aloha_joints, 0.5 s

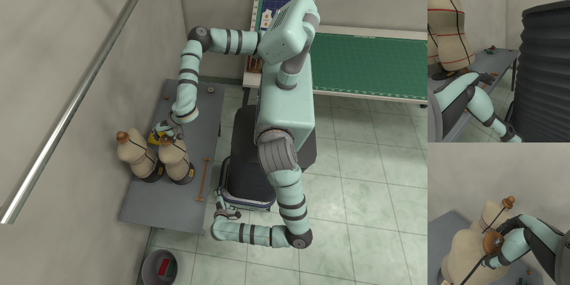R joints 109 13 -85 89 -143 93 -97, 429 166 406, 1 16 -99, 100 -4 1, 58, tips 12 4 105, 18 75 106, 3 75 105. L joints -31 41 5 108 123 -92 -17, 143 296 128, -46 -49 -75, -73 68 0, 81, tips 12 24 95, 18 -102 96, 3 -102 98. Torso joints 327. Base. Camera 155 519 1134, 10 -45 -89, -99 -16 -2
[-0.535, 0.708, 0.080, 1.881, 2.149, -1.609, -0.289, 1.00, 0.012, 0.024, 0.095, 0.018, -0.102, 0.096, 0.003, -0.102, 0.098, 1.897, 0.224, -1.475, 1.559, -2.495, 1.622, -1.699, 0.73, 0.012, 0.004, 0.105, 0.018, 0.075, 0.106, 0.003, 0.075, 0.105, 0.327, 0.000, 0.000, 0.000]

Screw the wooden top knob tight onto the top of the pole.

[-0.535, 0.706, 0.079, 1.879, 2.147, -1.609, -0.291, 1.00, 0.012, 0.024, 0.096, 0.018, -0.102, 0.095, 0.004, -0.103, 0.098, 1.919, 0.255, -1.434, 1.570, -2.479, 1.661, -1.747, 0.85, 0.013, -0.001, 0.105, 0.017, 0.079, 0.106, 0.003, 0.080, 0.105, 0.328, 0.000, 0.000, 0.000]
